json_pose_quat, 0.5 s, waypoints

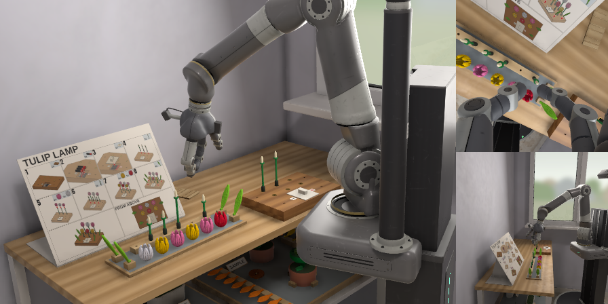R 534 -33 992, 22 -7 -97, 15 -98 10, 15, tips 0 -20 176, 30 125 157, 0 18 178, -30 125 157. Base. Camera -342 1381 1608, 45 -83 -33, -89 -46 -6
{"arm": {"position": [0.534, -0.033, 0.992], "rotation": [0.043, 0.990, 0.079, 0.108], "gripper": 0.015, "thumb": [0.000, -0.020, 0.176], "index": [0.030, 0.125, 0.157], "middle": [0.000, 0.018, 0.178], "ring": [-0.030, 0.125, 0.157]}, "base": [0.000, 0.000, 0.000]}

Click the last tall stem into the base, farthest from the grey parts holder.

{"arm": {"position": [0.559, 0.030, 0.974], "rotation": [0.045, 0.990, 0.081, 0.109], "index": [0.030, 0.124, 0.158], "middle": [0.000, 0.017, 0.178]}}
